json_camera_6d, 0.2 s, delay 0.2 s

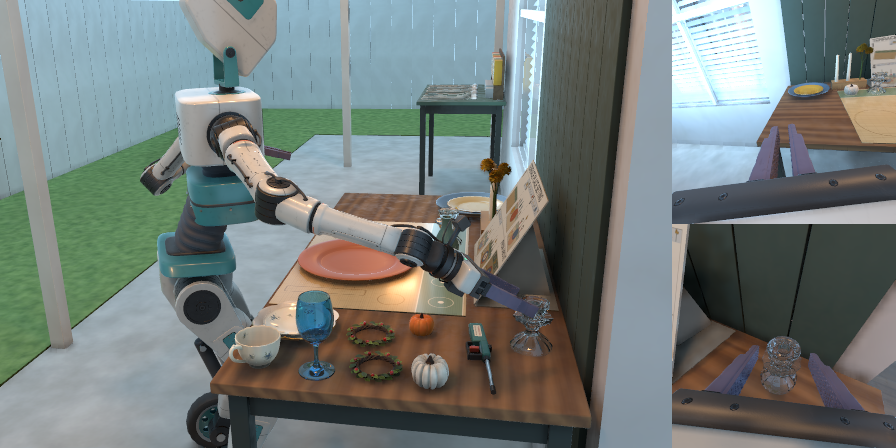R 373 154 1349, 87 42 26, 14 30 -94, 84. L -175 -247 2407, 97 22 12, 4 31 -95, 16. Base. Camera 679, -3 -95 -31
{"right": {"position": [0.373, 0.154, 1.349], "rotation": [0.478, -0.855, -0.203, 0.138, 0.302, -0.943], "gripper": 0.084}, "left": {"position": [-0.175, -0.247, 2.407], "rotation": [0.244, -0.925, -0.290, 0.045, 0.310, -0.950], "gripper": 0.016}, "base": [0.000, 0.000, 0.000]}

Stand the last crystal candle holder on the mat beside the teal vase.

{"right": {"position": [0.401, 0.165, 1.357], "rotation": [0.476, -0.855, -0.205, 0.135, 0.301, -0.944], "gripper": 0.084}, "left": {"position": [-0.175, -0.247, 2.407], "rotation": [0.244, -0.925, -0.290, 0.045, 0.310, -0.950], "gripper": 0.016}, "base": [0.000, 0.000, 0.000]}
